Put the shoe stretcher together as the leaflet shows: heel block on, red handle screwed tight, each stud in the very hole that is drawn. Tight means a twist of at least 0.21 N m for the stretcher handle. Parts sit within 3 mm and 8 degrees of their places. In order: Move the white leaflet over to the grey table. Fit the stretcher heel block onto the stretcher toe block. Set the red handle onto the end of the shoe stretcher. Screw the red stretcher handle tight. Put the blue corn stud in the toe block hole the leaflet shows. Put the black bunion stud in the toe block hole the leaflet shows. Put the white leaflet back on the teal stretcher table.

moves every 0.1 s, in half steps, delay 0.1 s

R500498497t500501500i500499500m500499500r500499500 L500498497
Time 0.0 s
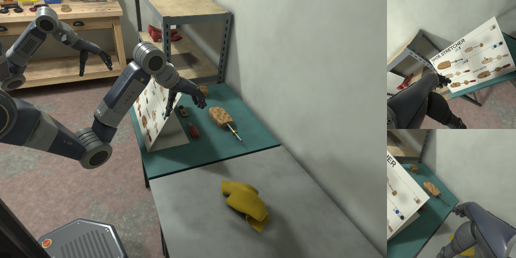C541 R493616412500600500583500556096t515488623i521606624m504606625r487607622l472604602e429621368 L402618475500600500417500444096t515512623i521394624m504394625r487393622l472396602e322618459

R482494497499500502500t500509501i500491501m500491500r500491500l500493504 L488506496
R458486500495498506500t500511501i500487501m500488500r500488500l500491505 L472520495
R438480500495498511500t500515501i500486501m500488500r500488500l501491504 L455532494
R428474500493498513500t500513500i500488500m500488500r500488500l501490504 L440542494e492554378
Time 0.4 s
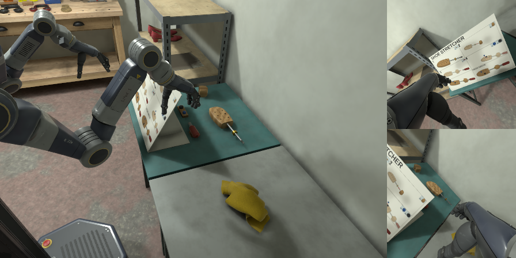C541 R485614413495600497582505557080t515499624i521593625m504595625r488595622l472596607e428621369 L396622475500600500417499444096t515512623i521394624m504394625r487393622l472396602e318622449

R431476500493496513500t500513500i500488500m500488500r500488500l501492503 L442540495503500500500e546570351
R448482500496496509500t500513500i500489500m500488500r500488500l500490502 L458528497e607564362
R467486501495498506500t500506500i500495500m500489500r500490500l500494501e476486530 L469522495e622540396
R474490501496500505500t500504500i500495500m500495500r500495500e449478547 L473522493e599516421
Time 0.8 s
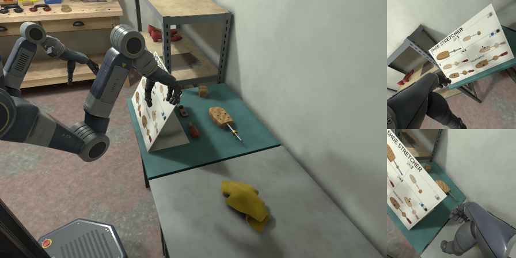C541 R473609413488599493580514558051t515514624i521580626m504580625r488580622l473584610e425618374 L386630474501600501417501444096t515512623i521394624m504394625r487393622l472396602e337635419

R469492502496500505500t500498500i500499500m500499500r500497500l500497499e437474550 L472522495499500502500
R466490503496498505500t500509499i500493499m500499499l500495500e443472545 L469520495
R460486504495498506500t500502500i500499500m500498500l500497500e441466544 L465524494
R441478509493498510500t500509499i500494499m500496499l500498500e419444555 L447538494e560486452
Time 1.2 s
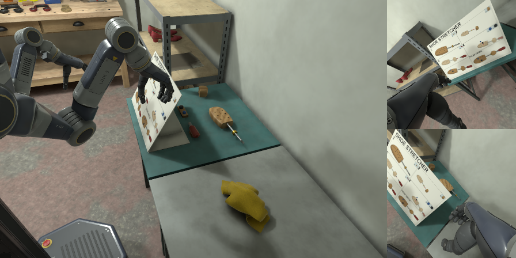C541 R464607414483598490579519558044t515518624i521576625m504578625r488578622l473580610e411612385 L378636474501600500417501444096t515512623i521394624m504394625r487393622l472396602e353635407

R423472518492496514500t500498500i500502500m500499500e400426556 L430554491e552484451
R414470527488494516500e403420546 L420560491e533486465
R415468532488496516500e412420533 L417560492e512492479
R417468536489496515500e423422521 L420558494e498496489
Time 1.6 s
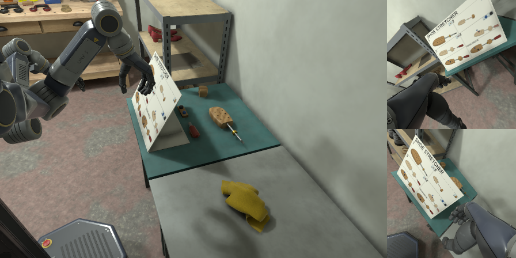C541 R445600420472594482574533559045t515517624i521577625m504577625r488578622l473579609e390595395 L361649472501600500417501444096t515512623i521394624m504394625r487393622l472396602e361632398

R419468540491496516500e429420513 L429552493e491500496
R422468543490496517500e433412508 L447536494e490502500
R427470539491496516500e440412501 L469520495e490502500
R441476531493498513500e452430495
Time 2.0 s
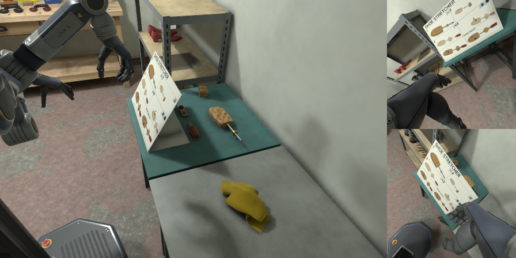C541 R430594429462589475568545558045t515517624i521577625m504577625r488578622l473579609e375577396 L352656472501600500417501444096t515512623i521394624m504394625r487393622l472396602e359632397

R458484521494498508500e474452496 L497500498
R480490508e485472497
R496496499e494492498
hold
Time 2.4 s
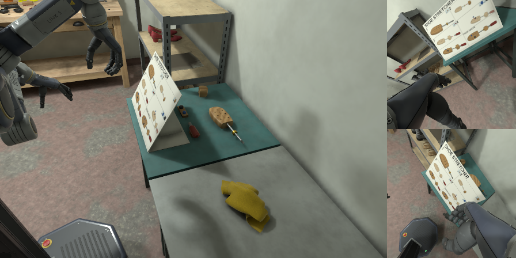C541 R424592432459587472566549557045t515517624i521577625m504577625r488578622l473579609e370570396 L351656472500600500417500444096t515512623i521394624m504394625r487393622l472396602e359632397

hold
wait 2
R499498494 L499498494
hold
hold
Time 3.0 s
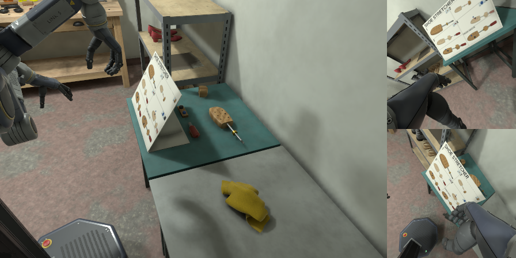C541 R424592431459587472566549557045t515517624i521577625m504577625r488578622l473579609e370570396 L351656472500600500417500444096t515512623i521394624m504394625r487393622l472396602e359632397

hold
R498504496 L500504497
R498518496e500518500 L500518497e499518502
R500536497e502536501 L500534497e499538502
R500546497e502546501 L500544497e499544502
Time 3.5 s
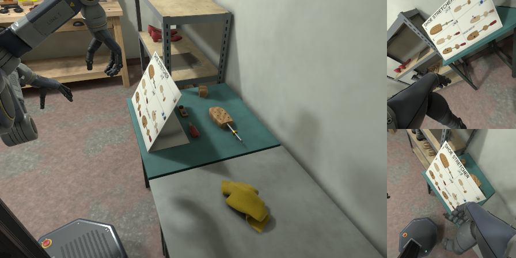C541 R424596431459587472566549557045t515517624i521577625m504577625r488578622l473579609e370574395 L351661471500600500417500444096t515512623i521394624m504394625r487393622l472396602e360636397

R500548497e500546500 L498548499e501540498
R500544497e500542500 L500544497e500540500
R500534497e502536501 L500534497e498542503
R498520496e503526502 L500520497e495538506
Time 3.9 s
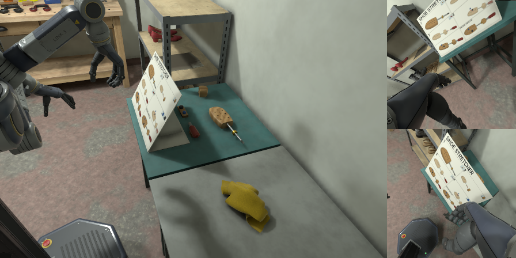C541 R424606432459587472566549557045t515517624i521577625m504577625r488578622l473579609e370584395 L351670472500600500417500444096t515512623i521394624m504394625r487393622l472396602e360646397

Le496518505
hold
hold
hold
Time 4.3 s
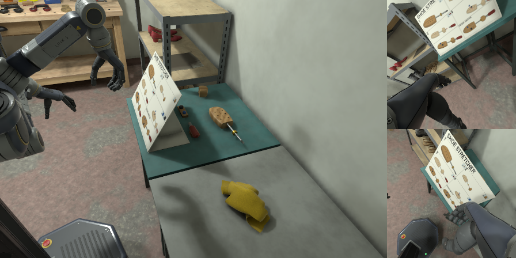C541 R423607431459587472566549557045t515517624i521577625m504577625r488578622l473579609e370585395 L351671472500600500417500444096t515512623i521394624m504394625r487393622l472396602e359648397

hold
B502501499
B507505497
R501500498 B515511493
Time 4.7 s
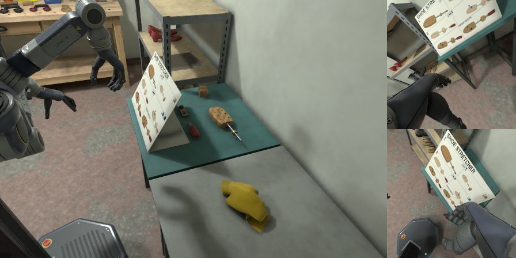C541 R424607432459587473566549557045t515517624i521577625m504577625r488578622l473579609e371585397 L352671472500600500417501444096t515512623i521394624m504394625r487393622l472396602e360648399

B524516488
B533521484
B540526481
B545530479
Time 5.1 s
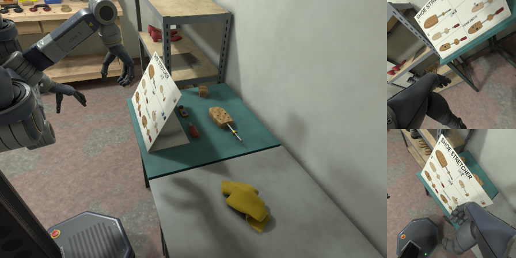C541 R436607447458587475569549553045t515517624i521577625m504577625r488578622l473579609e379585412 L366671491500600500414501449096t515512623i521394624m504394625r487393622l472396602e368648414

B549532477
B553534475
B555535474
B555535474
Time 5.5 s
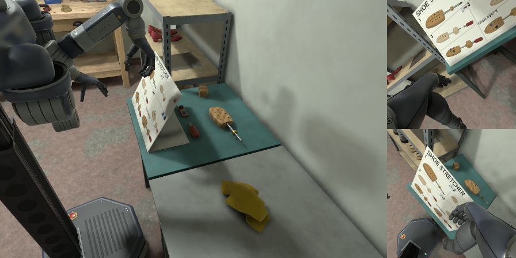C541 R454607467456587478573549548045t515517624i521577625m504577625r488578622l473579609e394585435 L387672516500600500410500456096t515512623i521394624m504394625r487393622l472396602e383648438

B554535475
B551533476
B547530477
B541527480
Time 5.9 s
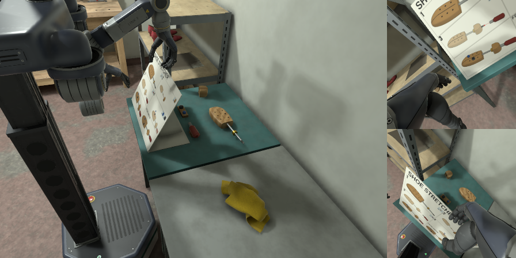C541 R472607484454587481576549542045t515517624i521577625m504577625r488578622l473579609e410585457 L410672538500600500407500462096t515512623i521394624m504394625r487393622l472396602e400648461

B535524483
B528519487
B520513491
B511507495
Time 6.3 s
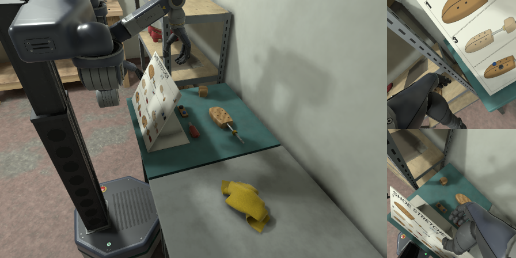C541 R481607492454587483577549540045t515517624i521577625m504577625r488578622l473579609e420585469 L421672548500600500406500466096t515512623i521394624m504394625r487393622l472396602e410648474

hold
hold
hold
hold
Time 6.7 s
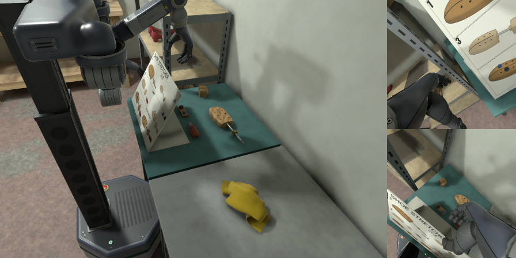C541 R481607491454587483578549540045t515517624i521577625m504577625r488578622l473579609e421585470 L421671548500600500406501466096t515512623i521394624m504394625r487393622l472396602e411648474

hold
hold
hold
hold
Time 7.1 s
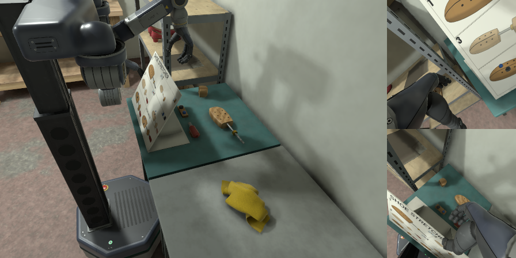C541 R482607492454587483578549539045t515517624i521577625m504577625r488578622l473579609e421585470 L421672549500600500406500466096t515512623i521394624m504394625r487393622l472396602e411648475

hold
hold
R489502523e484480498
R478506551e474460496
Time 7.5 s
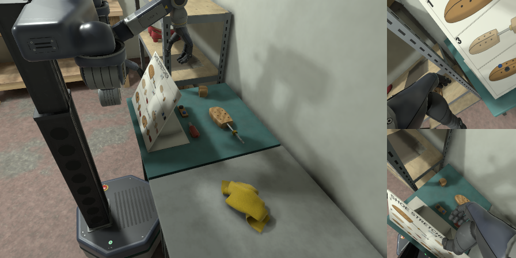C541 R481608494454587483578549539045t515517624i521577625m504577625r488578622l473579609e420584470 L421671549500600500406500466096t515512623i521394624m504394625r487393622l472396602e411648475

R469508572e470450495
R464508580e484464498
R468504571e502494501
R478504549e509506504
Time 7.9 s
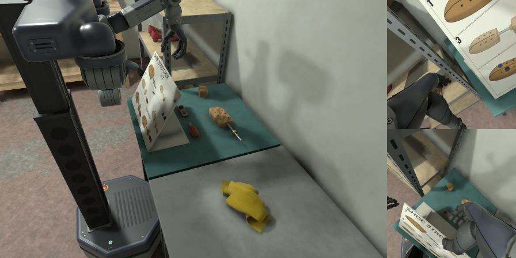C541 R474609511454587482578549539045t515517624i521577625m504577625r488578622l473579609e416577469 L421671549500600500406500466096t515512623i521394624m504394625r487393622l472396602e411648475

R489504523
hold
hold
R499498497502500501500
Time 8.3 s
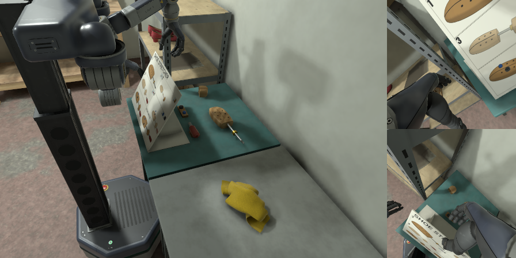C541 R473610514454587483578549539045t515517624i521577625m504577625r488578622l473579609e417578470 L421671549500600500406500466096t515512623i521394624m504394625r487393622l472396602e411648475

R496502499t500504500i500497500m500497500r500496500l500496500
R490516498i500496500m500496500r500495500
R481532499t500504500i500496500r500495500l500496500
R472542500t500503500i500496500m500496500r500495500l500496500
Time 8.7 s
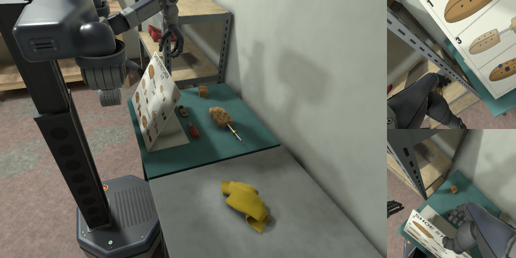C541 R470615515453587483577549540038t515520624i521573625m504573625r488573622l473575609e415580469 L421672549500600500406500466096t515512623i521394624m504394625r487393622l472396602e411648475

R468548498502502501500t500503500i500496500m500496500r500495500l500495500
R470546495t500503500i500496500m500496500r500495500
R476540490t500503500i500496500m500496500r500495500l500495500
R480534490t500503500i500496500m500496500r500495500l500495500e477518487
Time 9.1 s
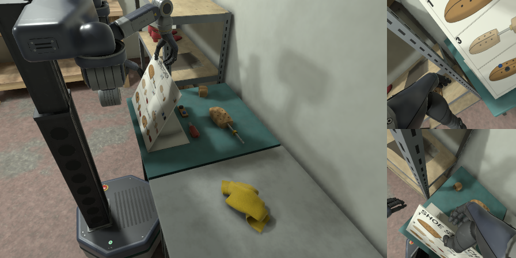C541 R464625514453587484578549539030t515524624i521568625m504568625r488567622l473570609e409587466 L421671549500600500406500466096t515512623i521394624m504394625r487393622l472396602e411648475

R484528492t500503500i500496500m500496500r500495500l500495500e481514488
R491516494t500504500i500496500m500496500r500495500l500495500e491508494
Ri500496500m500496500r500495500l500495500
R499498497t500504500i500496500m500496500r500495500l500495500
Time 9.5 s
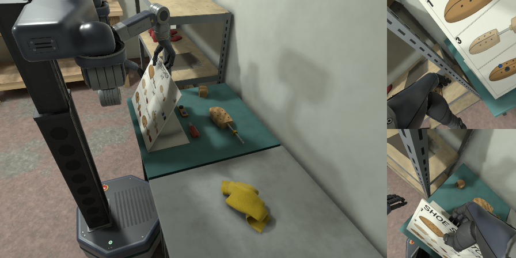C541 R462628514453587484578549539021t515527624i521563625m504564625r488561622l472563609e407589465 L421672549500600500406500466096t515512623i521394624m504394625r487393622l472396602e411648475

Rt500504500i500496500m500496500r500494500l500495500
Rt500504500i500496500m500496500r500494500l500495500
Rt500504500i500496500m500496500r500494500l500495500
Rt499504500i500496500m500496500r500494500l500495500
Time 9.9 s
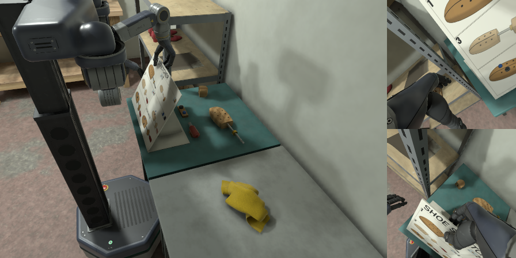C541 R462628513453587484578549539013t516532624i521559625m504559625r488555622l472558609e407589465 L421671549500600500406500466096t515512623i521394624m504394625r487393622l472396602e411648475

Rt499504500i500496500m500496500l500495500
Rt500504500i500496500m500496500
Rt500504500i500496500m500496500
Rt500499500i500495500m500496500
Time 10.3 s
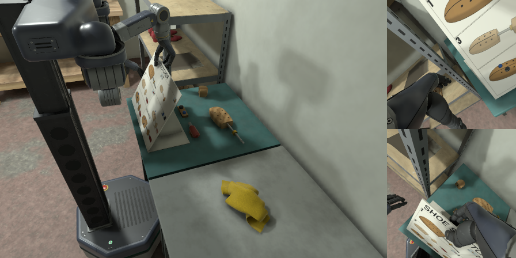C541 R462628513453587484578549539004t515535625i521554625m504554625r488551622l472553609e407589465 L421671549500600500406500466096t515512623i521394624m504394625r487393622l472396602e411648475

Rt500501500i500498500m500501500r500499500l500499500
Rt501512496i500496498m500499499
Rt503529488i499487494m500494497r500498500l500498500
Rt506542477i498480489m501489494
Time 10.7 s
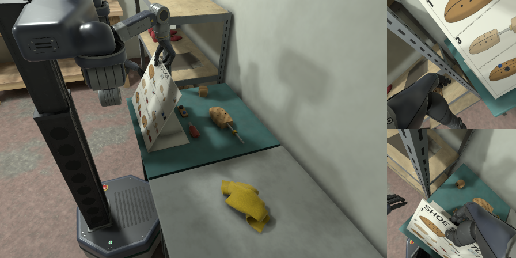C541 R462628513453587484578549539000t515538624i521552625m504552624r488550622l472552609e407588465 L421671549500600500406500466096t515512623i521394624m504394625r487393622l472396602e411648475

Rt506540476i498477487m501490495r500498499
Ri498476487r502492496
Rt505538477m500490495l500499500
Ri498476487
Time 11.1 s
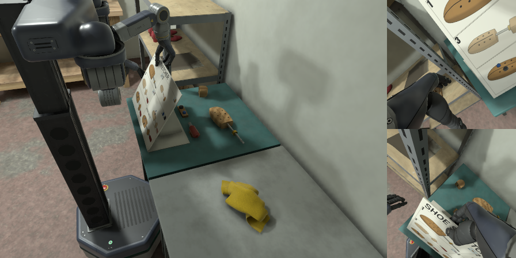C541 R462628513453587484578549540000t516540623i521552625m505551624r488549622l472550609e407588465 L421671549500600500406500466096t515512623i521394624m504394625r487393622l472396602e411648475

Rr501493496
hold
R495498496
R481486493
R467466485
R466438478
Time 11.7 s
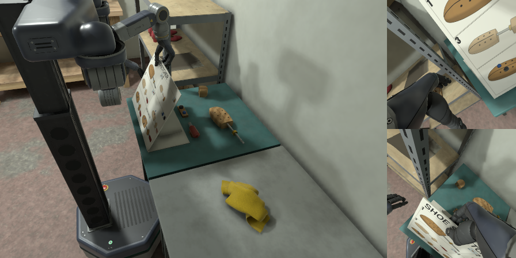C541 R460626513453587484578549540000t516540623i521552625m505551624r488549622l472550609e404588463 L421672549500600500406500466096t515512623i521394624m504394625r487393622l472396602e411648475

R476420467
R499430444
R517452419
R528476401
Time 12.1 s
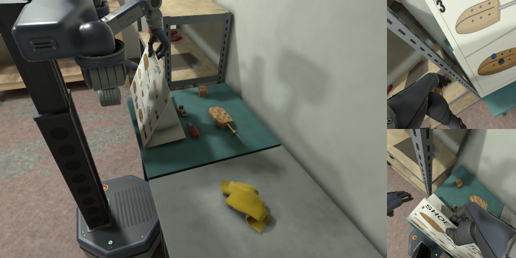C541 R458610501453587485578549540000t516540623i521552625m505551624r488550622l472550609e401583462 L421672549500600500406500466096t515512623i521394624m504394625r487393622l472396602e411648475

R533492395
R535498396e509508506
R535498396e510490508
R535498396e521482513
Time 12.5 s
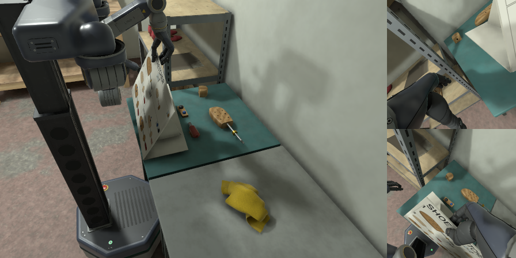C541 R465609481453587486578549540000t516540623i521552625m505551624r488549622l472550609e402584463 L421672549500600500406500466096t515512623i521394624m504394625r487393622l472396602e411648475

R536498394e529486518
R536498394e542490523
R536498394e556484527
R538498394m500489493r501494497e566474528
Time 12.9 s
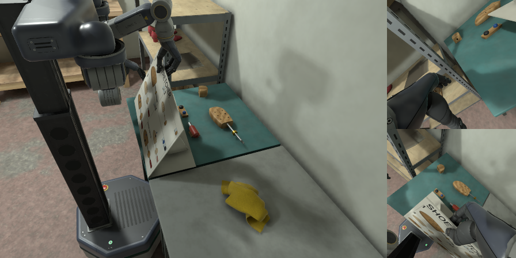C541 R473609455453587486578549540000t516540623i521552625m505551624r488549622l472550609e411581467 L421672549500600500406500466096t515512623i521394624m504394625r487393622l472396602e411648475

R537498396
R535498396
R536498394
R536498394
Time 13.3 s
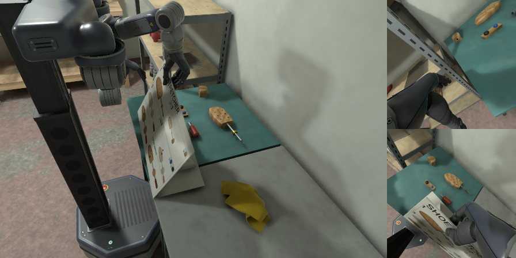C541 R481609435453587485578549540000t516540623i521552625m508551624r488549622l472550609e432573473 L421672549500600500406500466096t515512623i521394624m504394625r487393622l472396602e411648475

R536498394
R533498395
R533496395
R535496396
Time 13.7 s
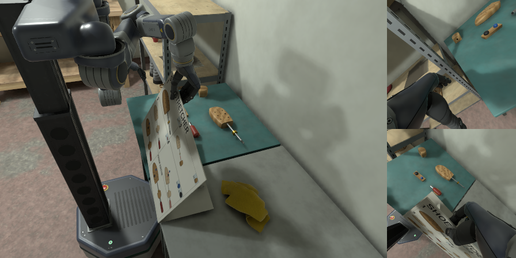C541 R490609409453587485578549540000t516540623i521552625m508551624r488549622l472550609e462563468 L421671549500600500406500466096t515512623i521394624m504394625r487393622l472396602e411648475

R535498396498498499500m497488493
R533498395
R533498395
R533498395
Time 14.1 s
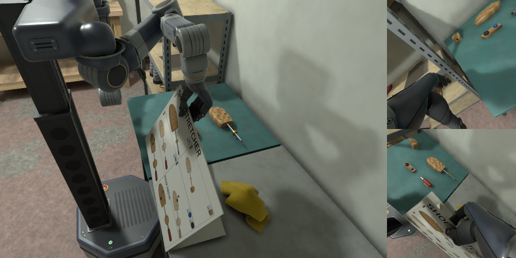C541 R497609388453587485577549540000t516539624i521551625m508551624r488549622l472550609e488557452 L421671549500600500406500466096t515512623i521394624m504394625r487393622l472396602e411648475

R535498396e576484412
R534496397i498478488m497487492e565486407
R532496397e555490405
R532498397
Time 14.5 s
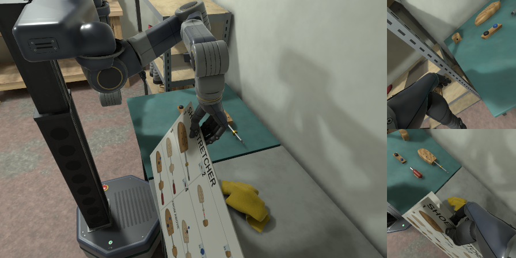C541 R506609362453587485577549540000t516540623i521552625m504550624r488549621l472550609e503553430 L421671548500600500406500466096t515512623i521394624m504394625r487393622l472396602e411648475

R534498397m501491494
R533498399i498477487m502492495
R532496399e521504403
R532496399m499490494e513504402
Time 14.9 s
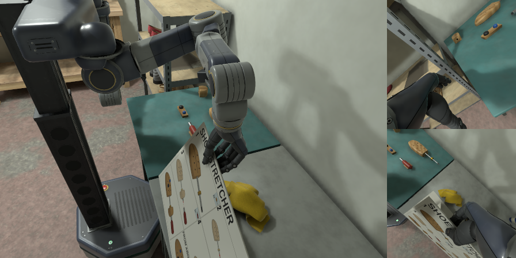C541 R513609342452587485577549540000t516540623i521552625m506551623r488548621l472550609e511555407 L421671548500600500406500466096t515512623i521394624m504394625r487393622l472396602e411648475

R533496399e505506401
R533498401e497506400
R532502403m503494497
R527522420
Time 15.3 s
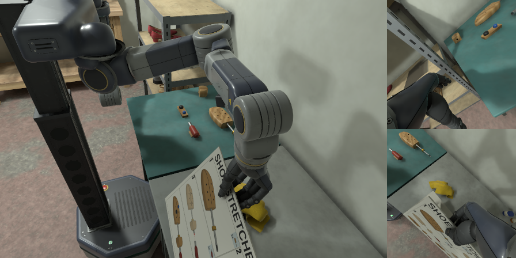C541 R521609319453587485577549540000t516539624i521552625m502550623r488548621l472550609e510557383 L421671548500600500406500466096t515512623i521394624m504394625r487393622l472396602e411648475

R521544442
R518556466m501491495
R517556490
R520542504e503520499
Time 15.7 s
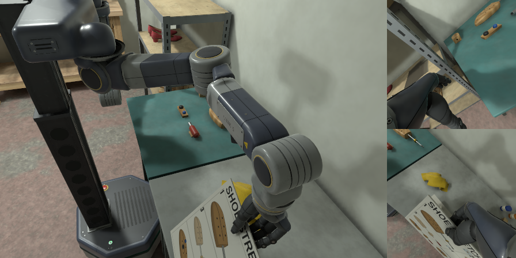C541 R526621307453587485577549540000t517540623i522552625m504549623r489547620l472550609e509564373 L421671548500600500406500466096t515512623i521394624m504394625r487393622l472396602e411648475

R522526509t503538477m501493496r500498499e502512505
R524514510e501508503
R522510509
R510506506i497475486r500499500
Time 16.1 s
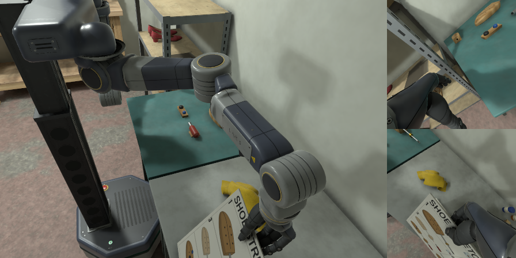C541 R532626309453587484577549540000t517540623i522553625m504549623r488546620l472550609e510567373 L421671548500600500406500466096t515512623i521394624m504394625r487393622l472396602e411648475

hold
hold
hold
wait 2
R496494505
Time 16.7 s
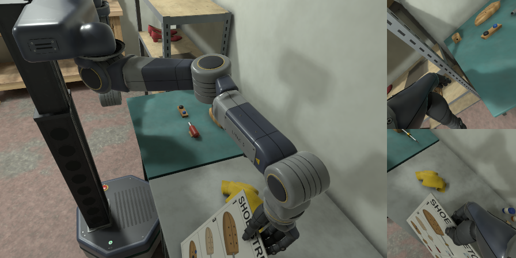C541 R533626309453587484578549540000t517540623i521553625m504549623r488546620l472550609e510567374 L421671548500600500406500466096t515512623i521394624m504394625r487393622l472396602e411648475

R496494505500498500500t502537478i497474485m501493497
hold
hold
R490498520500496500500
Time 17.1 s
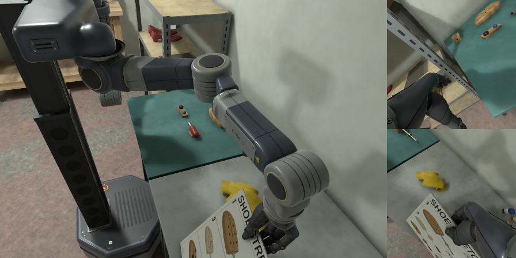C541 R532626310453587484577549540000t517540623i521553625m505549623r488546620l472550609e510567374 L421671548500600500406500466096t515512623i521394624m504394625r487393622l472396602e411648475

R483498538500492500500
R480496550500490500500
R480494550500490500500e510488551
R480496550502490501500t501537478i497473485m500492496
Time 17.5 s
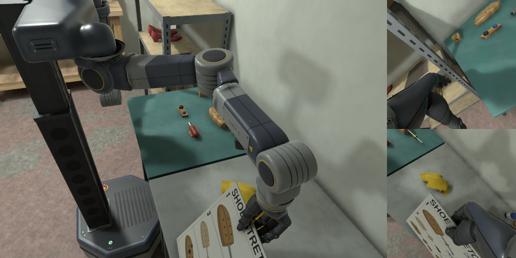C541 R529626319455587480575549545000t517540623i521553625m505550623r488546620l472550609e513565386 L421671548500600500406500466096t515512623i521394624m504394625r487393622l472396602e411648475

R479498548502490501500
R479498548500490500500
R481496548500490500500
R482496545501492503500e499494547
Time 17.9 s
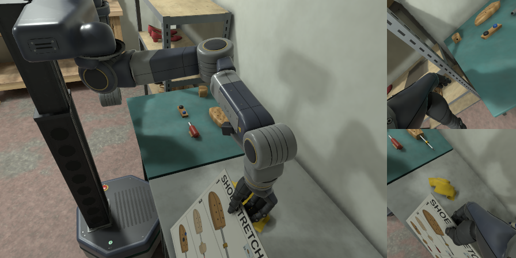C541 R525626328456587477571549550000t517540623i521553625m504549623r488546620l472550609e514564397 L421671548500600500406500466096t515512623i521394624m504394625r487393622l472396602e411648475

R483496538501492503500e498494538
R489496522e498496521
R495496507e499498508
Re499498502
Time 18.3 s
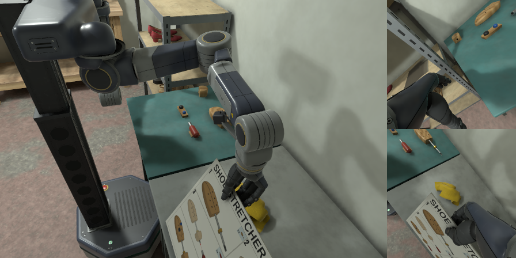C541 R523626334457587475569549553000t517540623i521553625m504549623r488546620l472550609e513563403 L421671548500600500406500466096t515512623i521394624m504394625r487393622l472396602e411648475

Rt500537478i497473484
hold
Le490500498
Le478500496
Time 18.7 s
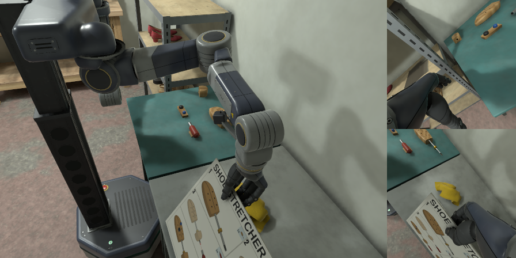C541 R523626334456587476569549553000t517540623i521553625m504549623r488546620l472550609e513563402 L421671548500600500406500466096t515512623i521394624m504394625r487393622l472396602e410648474

R497498501 Le476500495
Rr500500501 Le476500495
Le476500495
Le474500496
